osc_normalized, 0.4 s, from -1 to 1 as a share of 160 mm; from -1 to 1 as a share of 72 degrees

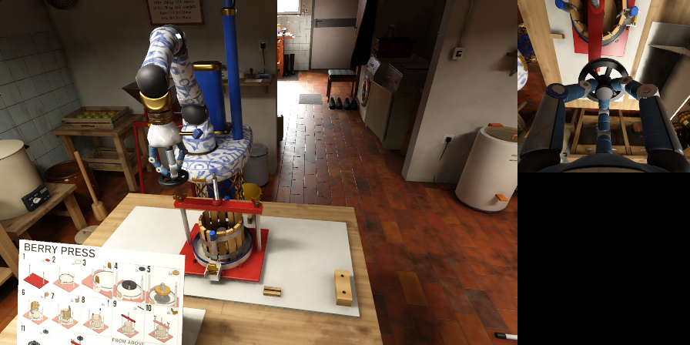R 536 96 1136, 1 0 -100, 90 -44 1, 20, tips 0 -18 145, 16 10 146, -14 9 146. Base. Camera 1189 451 1545, -84 -14 -52, -14 99 -3

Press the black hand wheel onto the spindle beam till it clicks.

[-0.085, 0.376, 0.150, 0.001, 0.006, 0.071, 0.60, 0.000, 0.000, 0.000, 0.000, 0.000, 0.000, 0.000, 0.000, 0.000, 0.000, 0.000, 0.000]
